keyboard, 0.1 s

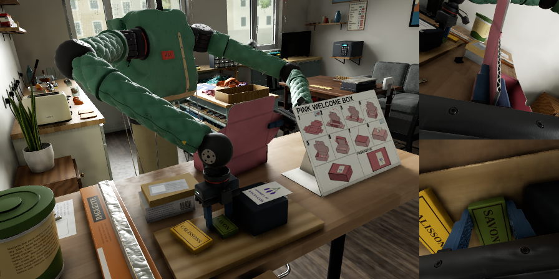R -1 493 671, 0 100 0, 86 0 51, 49. L 208 357 1061, -80 0 -59, -58 -24 78, 2. Base. Camera 526, -2 36 93, 100 5 0

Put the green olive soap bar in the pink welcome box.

R> r3 x2 L> x2
